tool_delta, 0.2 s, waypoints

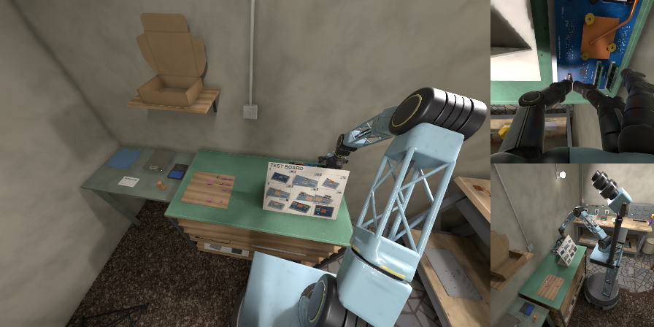R 528 825 664, 1 100 9, 15 -9 98, 0, tips 0 -11 175, 30 95 176, 0 9 177, -30 97 176. Base. Head 15 48. Camera 1741, 0 74 67, 100 0 0

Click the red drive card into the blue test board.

R489500504500499500501t500512495i500500500m500480490r500500500 B500500500
